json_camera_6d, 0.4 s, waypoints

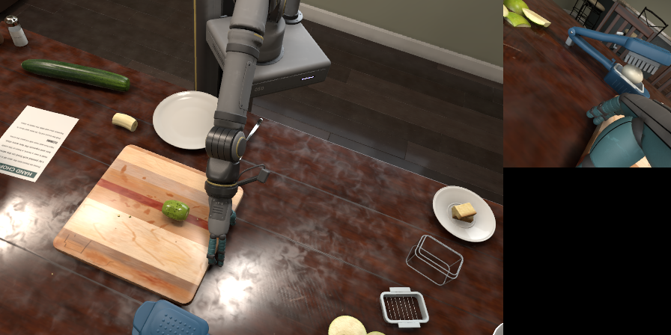R -55 156 826, 6 64 77, -27 75 -60, 81, tips 13 -10 103, 18 89 104, 3 89 105. Camera 780, 11 -57 -81
{"arm": {"position": [-0.055, 0.156, 0.826], "rotation": [0.961, 0.173, -0.216, -0.271, 0.752, -0.600], "gripper": 0.081, "thumb": [0.013, -0.010, 0.103], "index": [0.018, 0.089, 0.104], "middle": [0.003, 0.089, 0.105]}}

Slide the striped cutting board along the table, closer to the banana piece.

{"arm": {"position": [-0.120, 0.136, 0.832], "rotation": [0.961, 0.179, -0.209, -0.270, 0.753, -0.600], "gripper": 0.081, "thumb": [0.009, -0.011, 0.102], "index": [0.018, 0.088, 0.105], "middle": [0.002, 0.089, 0.105]}}
